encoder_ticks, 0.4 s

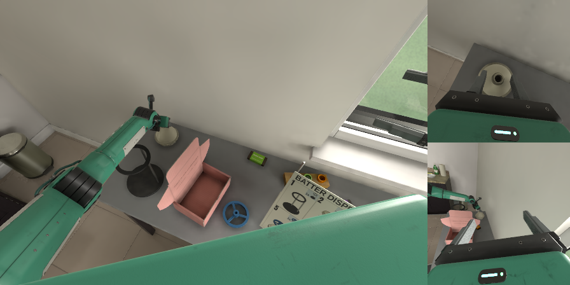R joints -14 30 68 139 -74 82 -46, 349 -432 595, 82 54 -19, 57 -73 39, 110. L joints 50 6 -55 40 -143 41 9, 821 89 120, 54 -19 -82, -35 -94 -1, 55. Torso joints 887. Base. Head -12 54. Camera 126 -17 868, 57 -12 -81, -21 -98 0
1892,2395,2824,3625,1206,2982,1523,110,2615,2121,1425,2503,426,2516,2155,55,887,0,0,2048,1912,2661

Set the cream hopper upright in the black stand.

1892,2395,2824,3624,1206,2982,1523,110,2616,2121,1428,2501,434,2516,2148,11,887,0,0,2048,1912,2661
